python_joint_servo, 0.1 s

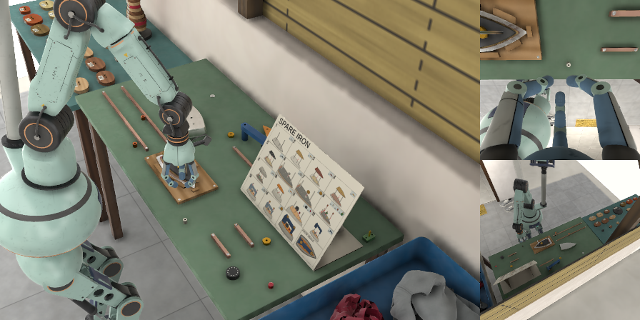R joints 38 11 129 9 34 75, 270 -219 147, -1 1 -100, -50 -86 0, 25, tips 0 -20 147, 17 10 147, -17 10 147. Torso joints 276. Base. Camera -221 -1389 1246, 39 67 -63, 86 -51 0
arm.servo_j([0.661, 0.197, 2.257, 0.153, 0.593, 1.311])
arm.gripper.move(0.025)
arm.move_thumb(0.000, -0.020, 0.147)
arm.move_index(0.017, 0.010, 0.147)
arm.move_middle(-0.017, 0.010, 0.147)
torso.move(0.276)
base.move(0.000, 0.000, 0.000)

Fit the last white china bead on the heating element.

arm.servo_j([0.704, 0.303, 2.259, 0.194, 0.490, 1.199])
arm.gripper.move(0.024)
arm.move_middle(-0.018, 0.011, 0.147)
